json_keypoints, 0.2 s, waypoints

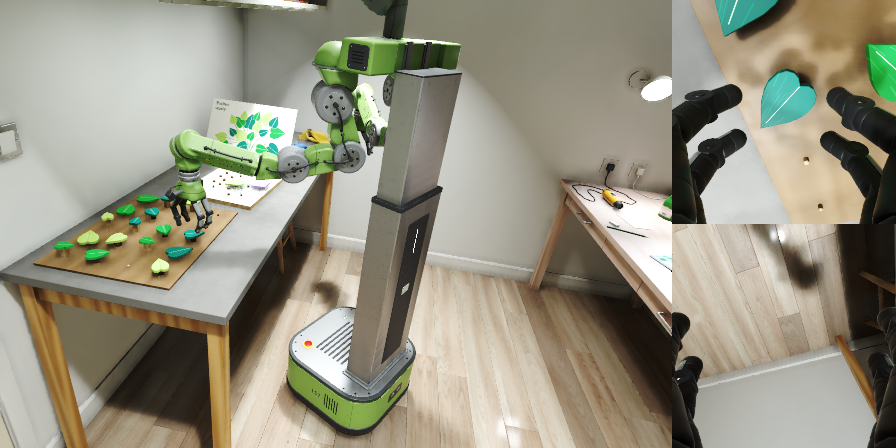R 410 -430 135, 0 1 -100, 97 24 0, 126, tips 18 -74 147, 18 74 147, -18 74 147, -18 -74 147. L 348 506 72, 0 0 -100, 98 21 0, 58, tips 19 37 147, 18 -37 147, -18 -37 146, -18 37 146. Base. Camera -693 1171 714, 53 -72 -45, -77 -63 10
{"right": {"points": [409.5, -430.6, 254.6, 338.6, -447.2, 134.5, 480.6, -412.7, 134.8], "thumb": [18.4, -73.8, 146.7], "index": [18.4, 73.7, 146.7], "middle": [-18.4, 73.7, 146.7], "ring": [-18.4, -73.7, 146.7]}, "left": {"points": [348.1, 506.3, 192.3, 386.2, 514.2, 72.2, 309.6, 497.8, 72.4], "thumb": [18.6, 37.1, 146.6], "index": [18.4, -37.3, 146.9], "middle": [-18.4, -36.8, 146.5], "ring": [-18.4, 37.0, 146.4]}, "base": [0.0, 0.0, 0.000]}

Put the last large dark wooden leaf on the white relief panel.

{"right": {"points": [409.5, -430.1, 254.9, 338.5, -446.8, 134.8, 480.5, -412.3, 135.0]}, "left": {"points": [332.5, 538.7, 192.7, 371.1, 540.1, 72.6, 293.1, 536.7, 72.9], "thumb": [18.6, 37.0, 146.6], "index": [18.4, -37.2, 147.0], "middle": [-18.4, -37.1, 146.5], "ring": [-18.4, 37.3, 146.4]}, "base": [-0.1, 0.0, 0.000]}
